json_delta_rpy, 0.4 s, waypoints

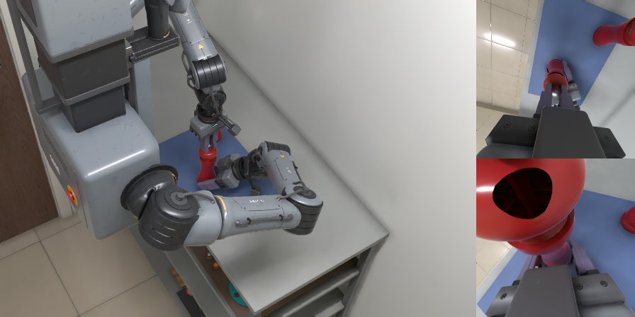R 345 97 30, -49 59 -64, 77 64 0, 58. L 345 97 183, 0 0 -100, 99 13 0, 17. Base. Camera -275 -870 1566, 38 50 -78, 84 -54 6

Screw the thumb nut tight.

{"right": {"position": {"x": -0.1, "y": 0.0, "z": 0.0}, "rotation": {"roll": 0.0, "pitch": 0.0, "yaw": 0.4}, "grip": 0.45}, "left": {"position": {"x": -0.2, "y": 0.4, "z": -0.1}, "rotation": {"roll": -0.1, "pitch": 0.0, "yaw": -55.6}, "grip": 0.09}}
